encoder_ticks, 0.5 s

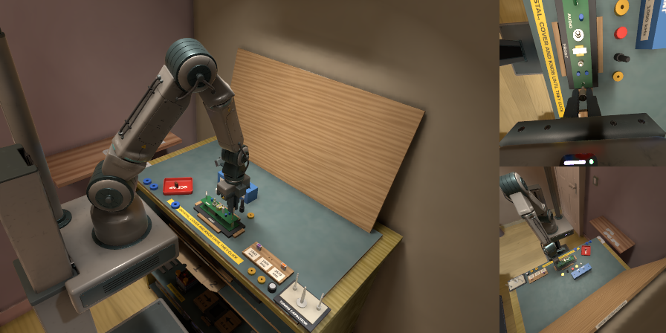R joints 34 29 24 133 -31 23 -76, 415 -85 932, 1 -1 -100, 100 3 1, 12. Torso joints 596. Base. Camera -179 -739 1700, 59 58 -56, 73 -68 7
2440,2376,2322,3557,1700,2313,1181,12,596,0,0,2048

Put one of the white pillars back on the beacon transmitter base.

2432,2382,2316,3555,1696,2309,1188,9,596,0,0,2048
